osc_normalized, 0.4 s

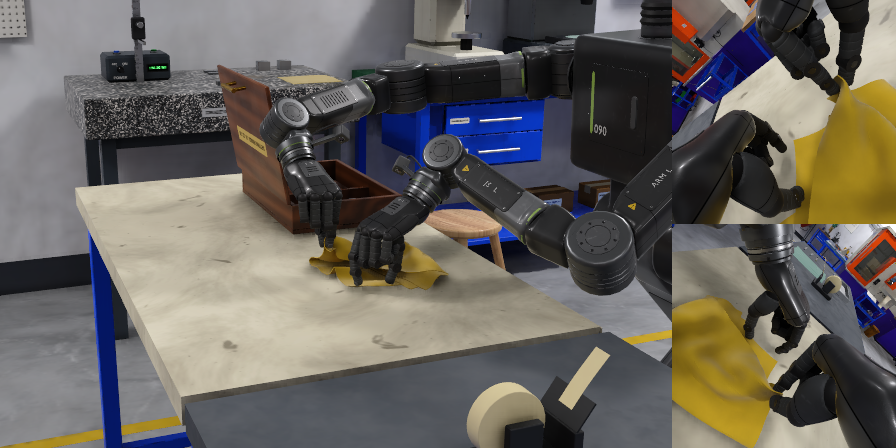R 572 -100 59, -2 15 -99, -12 98 15, 0, tips 15 34 125, 17 50 125, 6 44 66, -10 42 58, -21 41 53. L 526 -6 19, 13 2 -99, -98 -17 -14, 29, tips 15 -16 125, 15 -77 125, 6 -44 75, -10 -40 66, -21 -39 60. Base. Camera 1103 1321 535, -34 -90 -28, -93 36 0

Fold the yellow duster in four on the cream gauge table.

[0.042, -0.096, 0.059, -0.051, -0.014, 0.000, 1.00, 0.000, 0.000, 0.000, 0.000, 0.000, 0.000, 0.000, 0.000, 0.006, 0.000, 0.000, 0.000, 0.001, 0.000, 0.009, 0.000, 0.000, 0.000, 0.000, 0.000, 0.000, 0.34, 0.000, 0.000, 0.000, 0.000, 0.000, 0.000, 0.000, 0.000, 0.000, 0.000, 0.000, 0.000, 0.000, 0.000, 0.000, 0.000, 0.000, 0.000]
